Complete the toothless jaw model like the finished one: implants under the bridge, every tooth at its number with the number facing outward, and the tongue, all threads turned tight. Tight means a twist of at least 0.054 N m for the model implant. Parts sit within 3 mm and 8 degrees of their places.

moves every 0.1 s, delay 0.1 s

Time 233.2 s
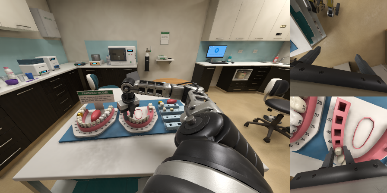C528 R475602360491599511579500561030e551554344 L390521205500600500448500415110e430487149 E442528

R500477500
R502472501500499499509
R510479504500495499500
R520491508500490498500
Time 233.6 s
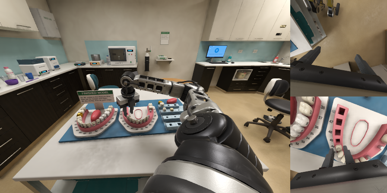C528 R476593360492599511579500562035e550553344 L390521205500600500448500415110e430487149 E442528

R536498515499482497500
R548500520499476496500
R555499522499472495500
R557500523498471495500e530466479
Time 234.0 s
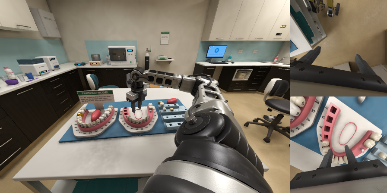C528 R493591367494600508556497582039e566538338 L390520205500600500448500415110e430487149 E442528

R557500524498470496500e525473479
R557500524498470497500
R555500523498471497500
R551500521498474497500
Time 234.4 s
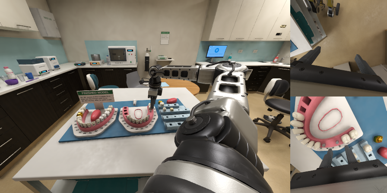C528 R515590377497600503521497598039e574529331 L390520205500600500448500415110e430487149 E442528

R538500516498480497500
R524502510499487498500
R511508504500493499500
R503513501
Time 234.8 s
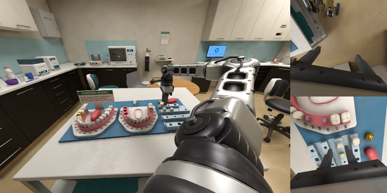C528 R532591384500600500491500600039e576526328 L390520205500600500448500415110e430487149 E442528

R500513500
R500509500
R499504500
hold
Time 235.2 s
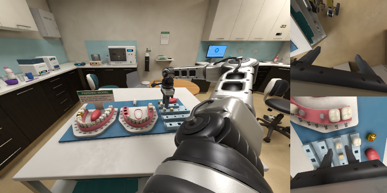C528 R533595384500600500489500599039e576526328 L390520205500600500448500415110e430487149 E442528

hold
hold
R500504500
R500508500
R501516500
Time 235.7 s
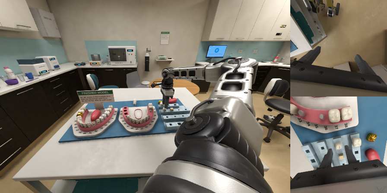C528 R533596384500600500489500599039e576526328 L390520205500600500448500415110e430487149 E442528

R500521500
R500518500
R500510500
R500504500
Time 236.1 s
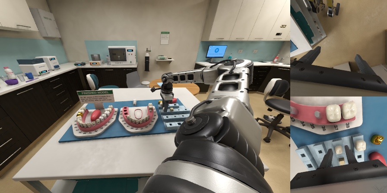C528 R533604384500600500489500599039e575528330 L390520205500600500448500415110e430487149 E442528

hold
hold
R500500500500500500461
hold
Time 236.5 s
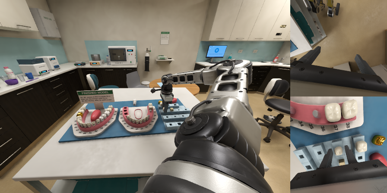C528 R533605384500600500489500599037e575528330 L390520205500600500448500415110e430487149 E442528

hold
hold
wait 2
R500494500
R500486500
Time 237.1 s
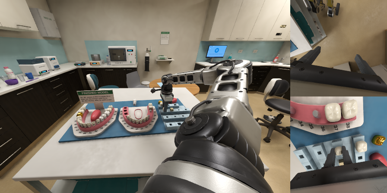C528 R533605384500600500489500599022e575528330 L390520205500600500448500415110e430487149 E442528

R500472500
R498462499500501500500
R490466496500506500500
R478477493499512500500
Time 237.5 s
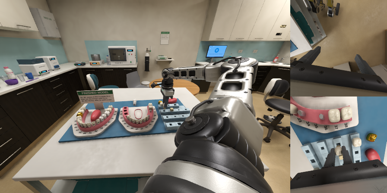C528 R533594384500600501489499599022e576526328 L390520205500600500448500415110e430487149 E442528

R463489489499520500500e490512512
R451497485500527500500e484520518
R443501482500531500500e478527522
R441501481500533500500e471536524
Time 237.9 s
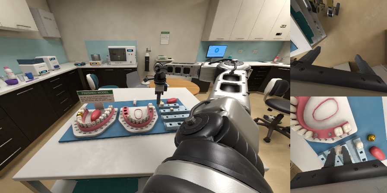C528 R514587378500600500524500597022e569533335 L390520205500600500448500415110e430487149 E442528

R441501482500533500500e465544524
R442500482500533500500e456544522
R442500482500533500500
R445500483500531500500
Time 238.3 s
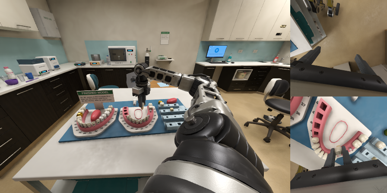C528 R492588371500600500562500578022e556548342 L390520205500600500448500415110e430487149 E442528

R458501487500524500500e462513508
R472502491500516501500e479502504
R486507495500508501500e492497502
R496513498
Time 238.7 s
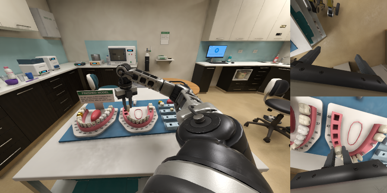C528 R473588365500600500587500550022e539555347 L390520205500600500448500415110e430487149 E442528

R500513500
R500510500
hold
hold
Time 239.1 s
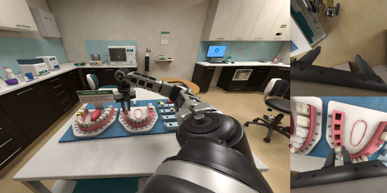C528 R472593365500600500587500549022e540555346 L390520205500600500448500415110e430487149 E442528

R501500501
hold
R500500500
R500501500
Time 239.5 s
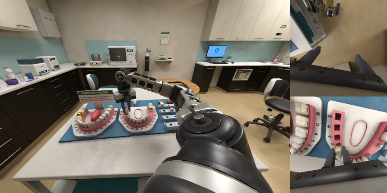C528 R472593365500600500587500549022e540555346 L390520205500600500448500415110e430487149 E442528

R500504500
R500509500
R500514500
R500517500
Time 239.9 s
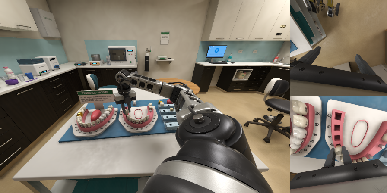C528 R472596365500600500587500549022e540556346 L390520205500600500448500415110e430487149 E442528

R500516500
R500511500
R500505500
R500502500
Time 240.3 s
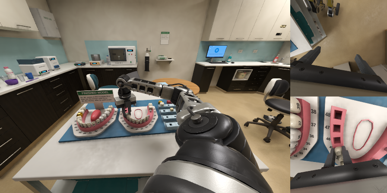C528 R472602365500600500587500550022e541557346 L390520205500600500448500415110e430487149 E442528

hold
hold
R500501500500500500510
R500501500500500500509
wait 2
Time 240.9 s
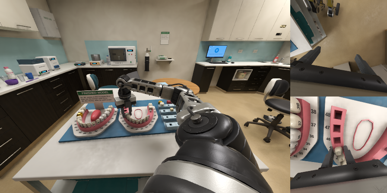C528 R472602365500600500587500549031e541557346 L390520205500600500448500415110e430487149 E442528

hold
hold
R500494500
R500487500
R500477500
